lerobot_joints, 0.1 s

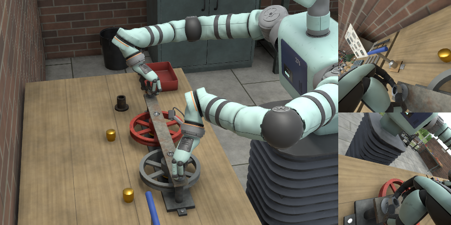R joints 69 51 -45 72 154 -125 -48, 516 -217 105, 1 1 -100, -62 79 0, 6, tips 15 25 89, 16 51 92, 6 37 53. L joints 93 60 -86 111 104 -122 171, 515 228 104, 0 0 -100, -55 -83 0, 8, tips 15 -24 91, 15 -51 92, 6 -38 53. Torso joints 217. Base. Camera 767 1246 970, -18 -83 -53, -98 21 0
{"right_j1.pos": 69.0, "right_j2.pos": 51.3, "right_j3.pos": -45.5, "right_j4.pos": 72.4, "right_j5.pos": 154.4, "right_j6.pos": -125.1, "right_j7.pos": -48.5, "right_grip.pos": 8, "right_thumb_x.pos": 15.2, "right_thumb_y.pos": 25.2, "right_thumb_z.pos": 89.1, "right_index_x.pos": 15.9, "right_index_y.pos": 51.1, "right_index_z.pos": 92.1, "right_middle_x.pos": 5.5, "right_middle_y.pos": 37.4, "right_middle_z.pos": 52.8, "left_j1.pos": 92.7, "left_j2.pos": 59.8, "left_j3.pos": -86.4, "left_j4.pos": 111.2, "left_j5.pos": 104.0, "left_j6.pos": -121.8, "left_j7.pos": 170.7, "left_grip.pos": 10, "left_thumb_x.pos": 14.9, "left_thumb_y.pos": -24.0, "left_thumb_z.pos": 90.6, "left_index_x.pos": 14.8, "left_index_y.pos": -51.1, "left_index_z.pos": 92.3, "left_middle_x.pos": 5.6, "left_middle_y.pos": -37.7, "left_middle_z.pos": 53.2, "t1.pos": 217.0, "forward.pos": 0.0, "left.pos": 0.0, "turn_left.pos": 0.0}

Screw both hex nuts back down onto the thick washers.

{"right_j1.pos": 68.9, "right_j2.pos": 51.1, "right_j3.pos": -45.5, "right_j4.pos": 72.1, "right_j5.pos": 154.2, "right_j6.pos": -125.1, "right_j7.pos": -48.7, "right_grip.pos": 0, "right_thumb_x.pos": 15.5, "right_thumb_y.pos": 30.3, "right_thumb_z.pos": 87.4, "right_index_x.pos": 16.1, "right_index_y.pos": 42.5, "right_index_z.pos": 87.6, "right_middle_x.pos": 5.5, "right_middle_y.pos": 37.4, "right_middle_z.pos": 52.7, "left_j1.pos": 92.5, "left_j2.pos": 59.8, "left_j3.pos": -86.4, "left_j4.pos": 111.1, "left_j5.pos": 103.9, "left_j6.pos": -121.7, "left_j7.pos": 170.6, "left_grip.pos": 0, "left_thumb_x.pos": 14.8, "left_thumb_y.pos": -30.4, "left_thumb_z.pos": 87.4, "left_index_x.pos": 16.3, "left_index_y.pos": -41.8, "left_index_z.pos": 87.8, "left_middle_x.pos": 5.6, "left_middle_y.pos": -37.7, "left_middle_z.pos": 53.1, "t1.pos": 216.7, "forward.pos": 0.0, "left.pos": 0.1, "turn_left.pos": 0.0}
